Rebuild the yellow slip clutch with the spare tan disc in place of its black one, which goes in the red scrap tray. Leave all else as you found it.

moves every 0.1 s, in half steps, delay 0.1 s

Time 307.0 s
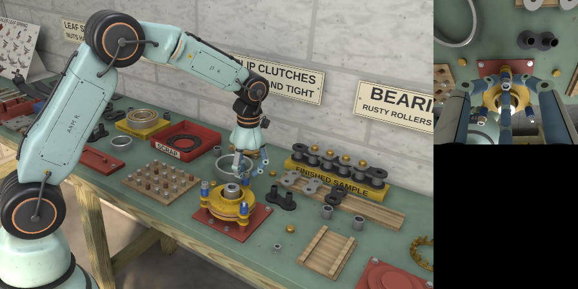C529 R522650476501600500548500412027t500479646i519511646m481511646e450549443

R500500500497388501500
R500500500500388500500
R500500500500386500500i499500500
R500500500500386500500
R500500500500388500500
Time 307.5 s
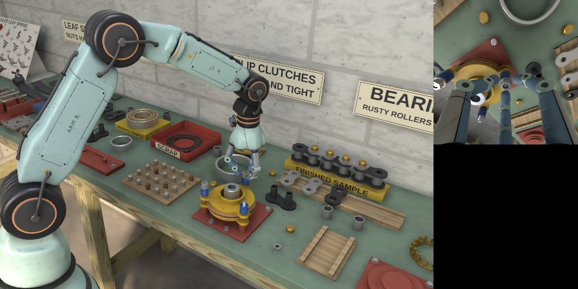C529 R522650476500600500600500500027t500478647i519511646m481511646e450549443

R500500500498386499500
R500500500498388499500
R500500500499388502500
R500500500499396502500
R500500500500434500500
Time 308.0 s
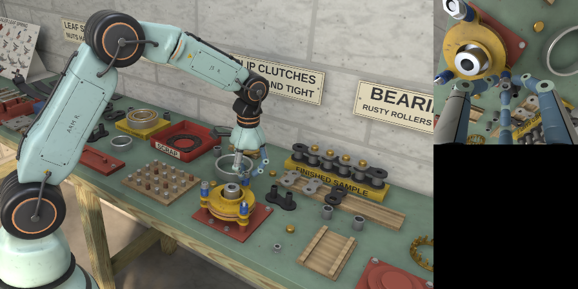C529 R522650476500600500540500592027t500478647i518511646m481511646e450549443

R500500500500476500500
hold
hold
R500500500498450499500t500505500i497498500m503498500
R500500500498406499500
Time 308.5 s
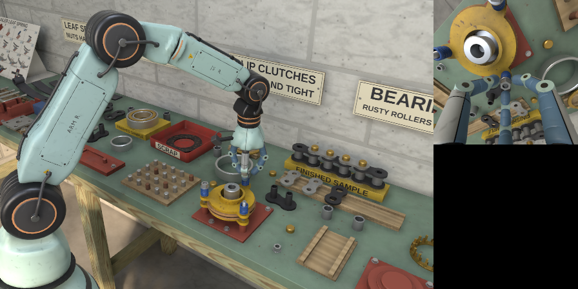C529 R522650476500600500515500599027t500479647i518511646m481511646e450549443

R500500500500418500500t500505500i497498500m503498500
R500500500500452500500t500505500i496498500m504498500
R500500500500498500500t500505500
R500500500500538500500t500499500i496498501m504498501
R500502500500564500500t500499499i501500500m504498500
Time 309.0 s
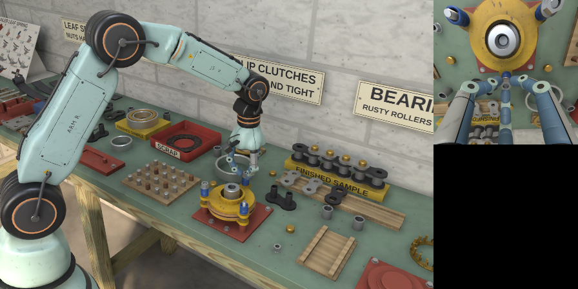C529 R522650475500600500473500596015t500485647i514508647m486508646e450549443

R500502500500580500500m502499500
R500500500503594499500t500507497i493496496m506497496
R500500500503604499500t500513495i486493493m511492493
R500500500500610500500t500516493i482490490m515490490
R500500500500612500500
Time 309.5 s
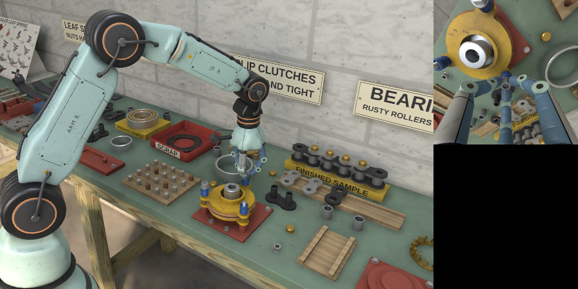C529 R522650475500600500555500584012t500486646i513507646m488508646e450549443

R500500500502610501500
R500498500502610501500i484491491
R502498501500610500500
R502500501500610500500
R500500500501610498500
